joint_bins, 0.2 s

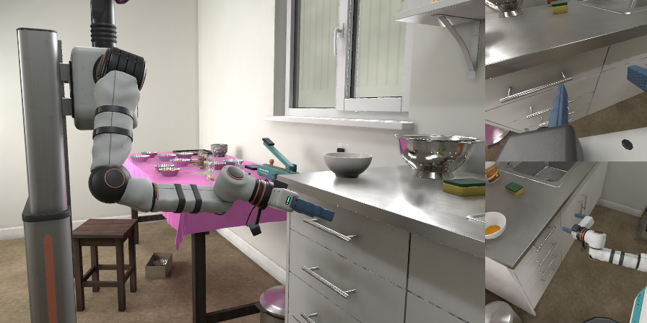R joints -18 24 100 -33 -25 50, 473 -359 109, 89 -28 -36, -23 -96 19, 96. Torso joints 787. Camera -61 -1135 359, 41 90 -14, 91 -41 0

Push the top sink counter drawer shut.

done
